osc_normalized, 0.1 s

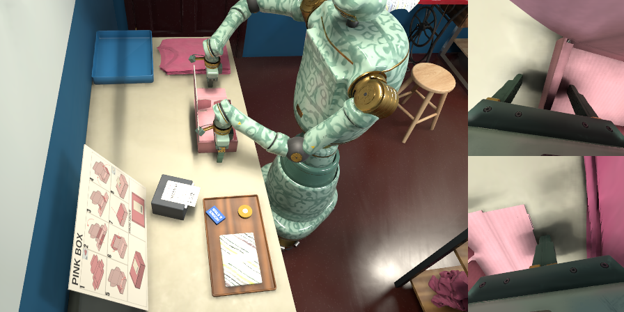R 438 -320 13, 0 -7 -100, -13 -99 7, 0. L 487 56 15, 4 0 -100, -11 -99 0, 89. Base. Camera 745 896 1123, -22 -57 -79, -97 24 10

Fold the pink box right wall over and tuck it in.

[0.001, 0.013, 0.000, 0.000, 0.000, 0.000, 1.00, 0.000, 0.000, 0.000, 0.000, 0.000, 0.000, -0.64, 0.000, 0.000, 0.000]
